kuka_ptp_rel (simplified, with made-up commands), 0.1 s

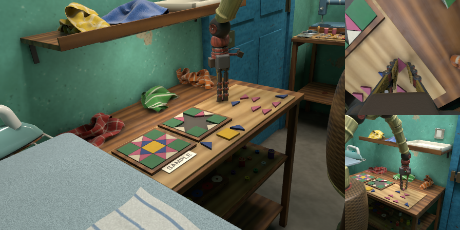R joints -3 39 30 79 0 31 -57, 653 29 793, 0 0 -100, 86 -50 0, 26. Torso joints 261. Camera -150 893 1273, 72 -54 -43, -63 -77 -9

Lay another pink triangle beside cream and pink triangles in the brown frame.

PTP_REL {A1 0.30, A2 -0.16, A3 0.09, A4 0.08, A5 0.88, A6 -0.14, A7 -1.05}
GRIP(20.6)
